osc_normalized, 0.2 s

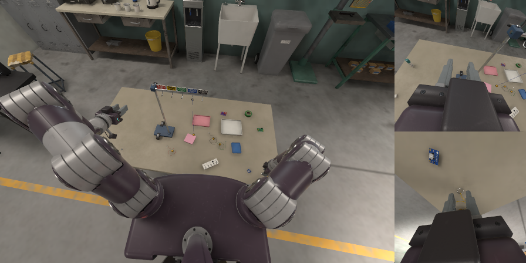R 307 -445 800, 0 0 -100, 87 -49 0, 27. L 472 428 1218, 91 -9 -40, -10 -100 0, 36. Base. Camera 10 4 1793, 51 3 -86, 6 -100 0

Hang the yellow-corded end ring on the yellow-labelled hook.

[0.003, 0.005, -0.088, 0.000, 0.000, 0.000, 0.42, 0.000, 0.000, 0.000, 0.000, 0.000, 0.000, 0.24, 0.000, 0.000, 0.000]
